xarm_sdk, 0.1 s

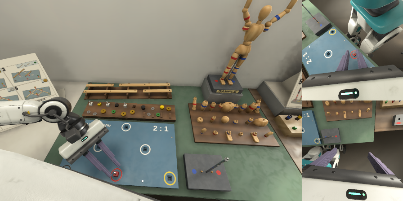R 280 -342 300, 0 0 -100, 0 -100 0, 128. L 206 178 84, -24 -56 -80, -92 39 0, 27. Base. Head 16 50. Camera 144 21 565, 62 18 -76, 28 -96 0
right.set_servo_cartesian([279.9, -342.1, 299.7, 180.0, 0.0, 0.0])
right.set_gripper_position(850)
left.set_servo_cartesian([205.7, 178.2, 84.4, 179.7, -37.3, -112.8])
left.set_gripper_position(181)
base.move(0.0, 0.0, 0.0)
head.move(16.1, 49.8)

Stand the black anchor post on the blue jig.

right.set_servo_cartesian([280.1, -342.0, 299.6, 180.0, 0.0, 0.0])
left.set_servo_cartesian([239.2, 193.8, 107.3, 180.1, -35.4, -110.3])
base.move(-0.1, 0.0, 0.0)
